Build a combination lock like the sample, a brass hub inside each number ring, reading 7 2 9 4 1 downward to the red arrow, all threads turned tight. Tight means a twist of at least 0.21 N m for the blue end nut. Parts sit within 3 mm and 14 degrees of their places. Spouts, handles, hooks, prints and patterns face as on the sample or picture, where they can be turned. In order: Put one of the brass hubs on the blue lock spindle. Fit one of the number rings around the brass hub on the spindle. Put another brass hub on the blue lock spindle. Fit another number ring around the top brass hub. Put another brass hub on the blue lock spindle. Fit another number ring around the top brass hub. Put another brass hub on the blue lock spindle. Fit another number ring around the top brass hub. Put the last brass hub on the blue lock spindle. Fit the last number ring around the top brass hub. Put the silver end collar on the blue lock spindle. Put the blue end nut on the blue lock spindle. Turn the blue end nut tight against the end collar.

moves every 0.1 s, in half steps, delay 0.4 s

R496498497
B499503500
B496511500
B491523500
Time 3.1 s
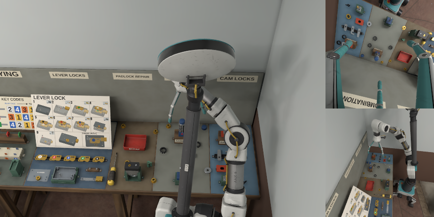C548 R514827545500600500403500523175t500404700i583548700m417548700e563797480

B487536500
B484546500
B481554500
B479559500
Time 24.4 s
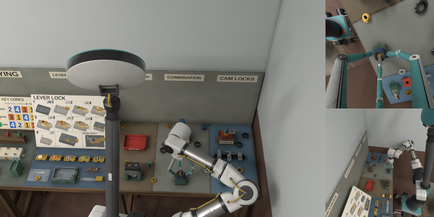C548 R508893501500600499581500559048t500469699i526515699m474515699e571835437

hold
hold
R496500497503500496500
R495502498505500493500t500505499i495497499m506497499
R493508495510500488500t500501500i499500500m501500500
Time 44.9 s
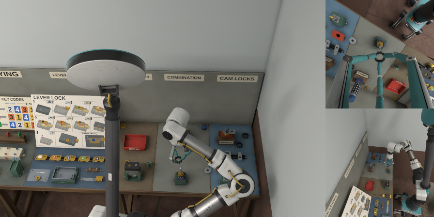C548 R508875504500600498400501506024t500482699i517510699m485509699e568834446

R496558502489500496500
R496534500
hold
hold
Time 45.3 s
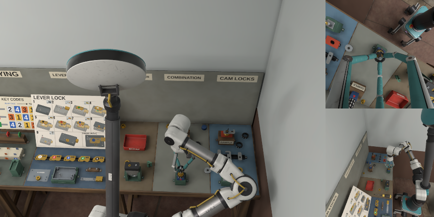C548 R509889502503599489400503505024t500482699i517510699m485509699e569839447

hold
hold
hold
R499500498t500506498i493497498m504497499
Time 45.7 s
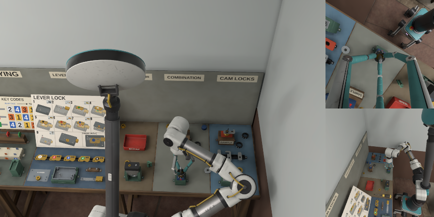C548 R509891502503599488400504505024t500481699i518510699m487509698e569840449

R499496498t500501499i498499499m499500500
R499494494505500502500t500493500i505503500m491504501
R500492491513500505500t500488501i509505501m487506502
R500492487521500506500t500489501i509505501m488506502
R500492487523500507500m494503501
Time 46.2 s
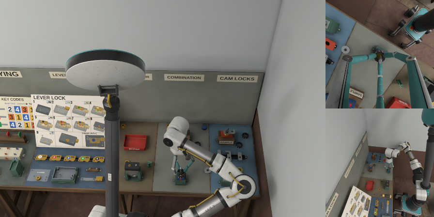C548 R509891502503599487400504505024t500481699i517510699m486509698e569840449

R500496491518500505500
hold
hold
hold
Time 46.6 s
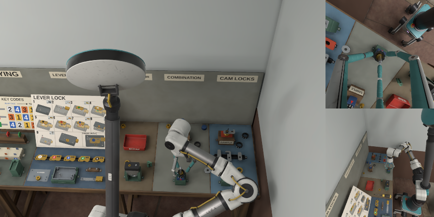C548 R509891501501600496400501505049t500469700i526515700m473515700e572842444

hold
R499498498504500503500t500501500i499500500m501499500
R498502496505500506500
R502506495510500511500
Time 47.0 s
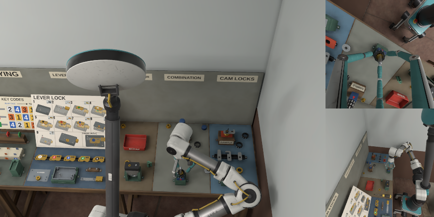C548 R509891501500600500400500505049t500469700i527515700m473515700e573843441

R502508495514500515500
R504512494516500519500
R504512494519500522500
R505514493519500522500
R505512493519500520500
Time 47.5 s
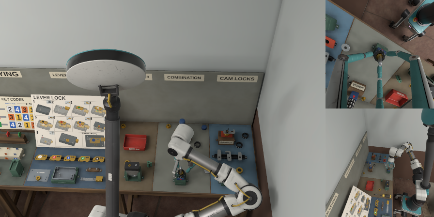C548 R509891501496600504400496505048t500470700i526515700m474515700e575846437

R504510494515500517500
R500506496511500513500
hold
R497500499
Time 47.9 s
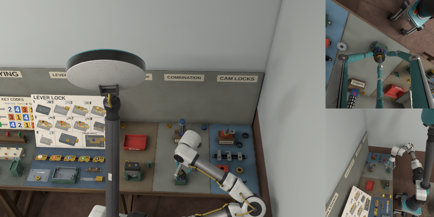C548 R509893501485598513401484504047t500470700i526515700m474515700e579853427

R497498499501500502500
hold
hold
R499498498t500504500i497498500m503499500
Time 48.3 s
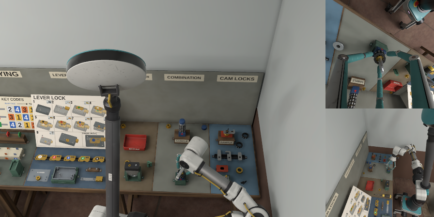C548 R509895501478596519403477503047t500470700i526515700m474515700e580856422

Rt500509500i492495500m508496500
Rt500512500i489494500m511494500
Rt500505498i494496498m506496498
Rt500506497i491495496m509494496
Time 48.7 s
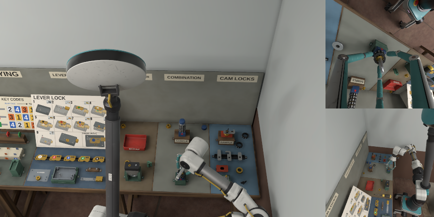C548 R509895501478596519403477503046t500471700i525515700m475514700e580856421

hold
Ri492495498m508495498
hold
R496494500495504494500
